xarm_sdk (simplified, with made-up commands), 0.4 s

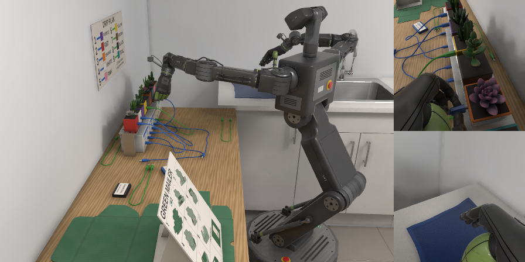R 429 -301 199, 12 41 -90, 96 -27 0, 96, tips 15 -12 123, 21 106 124, 4 106 125, -13 107 122, -28 104 102. L 617 434 127, 42 19 -89, 73 -65 20, 0, tips 16 -36 105, 19 -57 108, 6 -43 64, -10 -41 57, -22 -41 52. Base. Camera -769 1580 764, 63 -66 -41, -73 -69 -1
right.set_servo_cartesian([428.5, -300.8, 198.6, 179.9, -25.3, 74.4])
right.set_gripper_position(850)
right.move_thumb(15.0, -12.1, 123.0)
right.move_index(21.1, 105.7, 124.2)
right.move_middle(4.0, 106.3, 125.3)
right.move_ring(-12.5, 106.7, 121.6)
right.move_little(-28.1, 104.4, 102.2)
left.set_servo_cartesian([617.4, 434.3, 126.6, 167.0, -24.4, 53.8])
left.set_gripper_position(0)
left.move_thumb(15.7, -36.3, 104.5)
left.move_index(18.5, -56.9, 107.5)
left.move_middle(6.3, -43.4, 64.4)
left.move_ring(-9.8, -40.8, 57.2)
left.move_little(-21.8, -41.3, 52.1)
base.move(0.0, 0.0, 0.0)

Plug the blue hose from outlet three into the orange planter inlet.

right.set_servo_cartesian([428.8, -299.7, 198.7, 180.0, -25.2, 74.4])
right.move_thumb(14.9, -12.0, 123.1)
right.move_index(21.1, 105.6, 124.2)
right.move_ring(-12.6, 106.7, 121.6)
left.set_servo_cartesian([628.6, 441.1, 127.2, 166.9, -24.7, 53.7])
left.move_thumb(20.9, -56.8, 91.6)
left.move_index(23.6, -34.4, 91.4)
left.move_middle(6.3, -44.4, 62.6)
left.move_ring(-9.8, -41.4, 56.5)
left.move_little(-21.5, -41.4, 52.0)
